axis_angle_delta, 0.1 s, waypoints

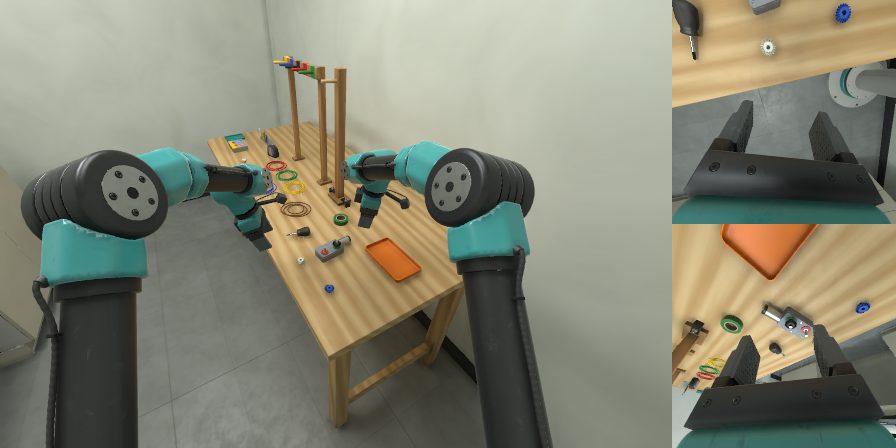R 767 -153 184, 14 14 -98, -97 22 -10, 67. L 707 159 165, 3 -32 -95, -100 -6 -1, 70. Camera 56 -6 714, 79 -6 -62, -7 -100 0

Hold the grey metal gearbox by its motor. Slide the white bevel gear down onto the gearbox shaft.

right position: 1.4 0.4 -1.1; rotation: 0.11 -0.13 0.98 8.1; gripper: 6.2
left position: 1.4 -1.3 -0.8; rotation: -0.22 0.02 -0.98 9.2; gripper: 6.6
